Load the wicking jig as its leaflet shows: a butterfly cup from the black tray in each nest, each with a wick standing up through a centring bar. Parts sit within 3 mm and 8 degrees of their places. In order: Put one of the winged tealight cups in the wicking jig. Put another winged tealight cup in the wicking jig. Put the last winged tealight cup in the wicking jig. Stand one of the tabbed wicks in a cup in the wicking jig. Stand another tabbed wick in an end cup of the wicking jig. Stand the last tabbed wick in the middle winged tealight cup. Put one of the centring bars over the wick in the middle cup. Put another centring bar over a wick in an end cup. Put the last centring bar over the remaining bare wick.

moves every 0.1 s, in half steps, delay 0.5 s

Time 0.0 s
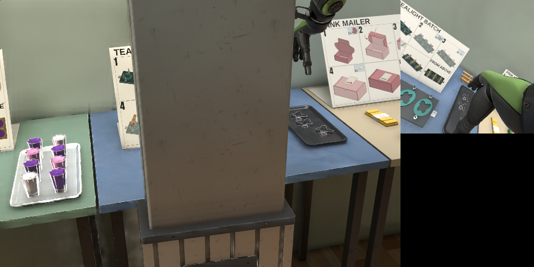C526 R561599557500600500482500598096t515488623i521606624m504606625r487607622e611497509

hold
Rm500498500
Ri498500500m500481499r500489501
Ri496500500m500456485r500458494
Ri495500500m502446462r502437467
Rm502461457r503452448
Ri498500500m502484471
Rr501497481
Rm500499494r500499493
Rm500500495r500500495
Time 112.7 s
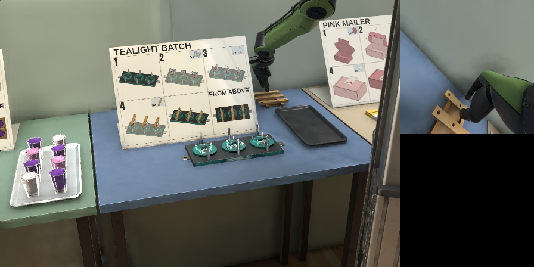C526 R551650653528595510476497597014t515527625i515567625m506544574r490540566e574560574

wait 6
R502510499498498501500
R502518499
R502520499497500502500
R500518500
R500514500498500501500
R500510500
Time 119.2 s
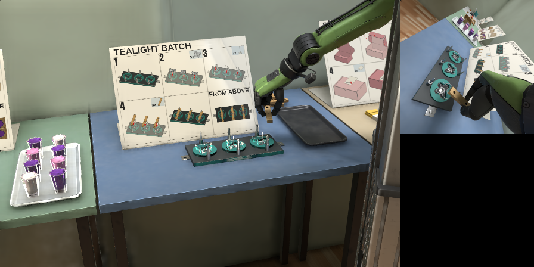C526 R541639567504596526400503504005t515532624i516561625m506544572r490540564e624551548

hold
B500500502
B500500511
B500500527
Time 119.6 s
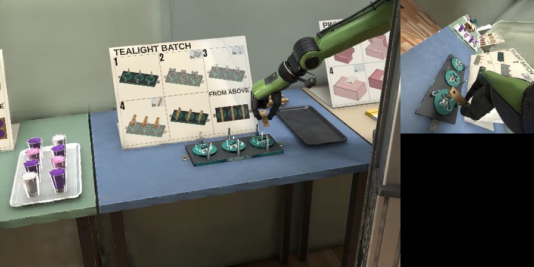C526 R539639562501597526400500502005t515532624i516561625m506544572r490540564e624552545

R498500501500498500500 B500500546
B500500559
R497500499 B500500564
R499498498500500500500 B500500561
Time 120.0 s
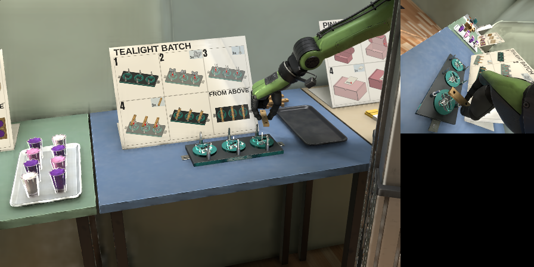C526 R539639562500597526400500501005t515532624i516561625m506544572r490540564e624552545

B500500551
B500500536
B500500516
R503500501
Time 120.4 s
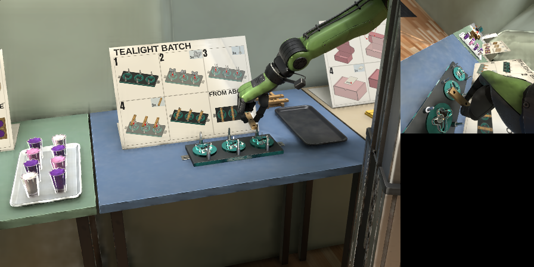C526 R527639557497597526401500488005t515532624i516561625m506544572r490540564e616552551

hold
hold
hold
hold
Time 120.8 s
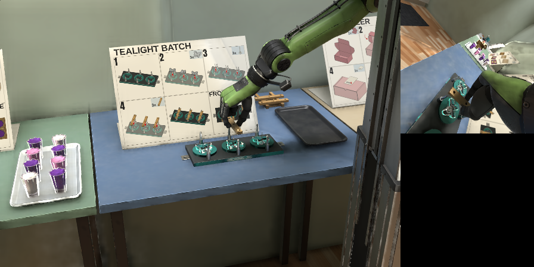C526 R516639550493597525403500474005t515532624i516561625m506544572r490540564e603552557

hold
hold
hold
R500510500
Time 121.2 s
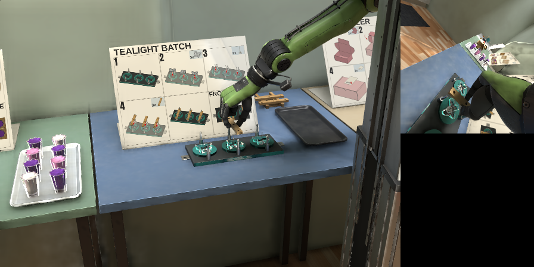C526 R517639550493597525403500475005t515532624i516561625m506544572r490540564e603552557

R501522502500502500500
R501524502500502500500
R500518500
R500510500501500502500
hold
R500500500
